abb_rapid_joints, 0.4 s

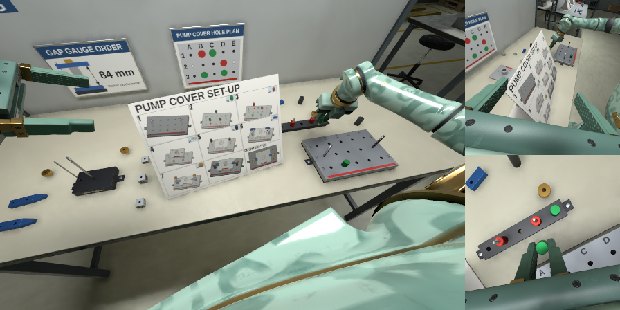R joints 3 73 -1 98 -144 85 16, 432 -564 935, 30 -16 -94, -51 -86 -1, 19. L joints 71 48 -48 106 -84 75 -63, 469 88 1199, 5 -90 -44, -100 -1 -9, 110. Torso joints 362. Base. Camera 123 -33 1390, 53 -26 -80, -44 -90 0
T_ROB_R: MoveAbsJ [2.5,73.3,-1.2,97.7,-144.1,85.1,16.0], vmax, fine, tool0;
T_ROB_R: g_MoveTo 18.5;
T_ROB_L: MoveAbsJ [71.4,47.5,-47.8,106.4,-84.4,74.7,-63.3], vmax, fine, tool0;
T_ROB_L: g_MoveTo 110.0;
Set_torso [362.2];
Set_base [0.0,0.0,0.0];

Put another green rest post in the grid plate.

T_ROB_R: MoveAbsJ [-27.0,68.8,28.4,105.4,-152.6,93.0,31.7], vmax, fine, tool0;
T_ROB_R: g_MoveTo 0.5;
T_ROB_L: MoveAbsJ [71.5,47.5,-47.9,106.4,-84.5,74.7,-63.2], vmax, fine, tool0;
Set_base [-0.1,0.1,0.0];
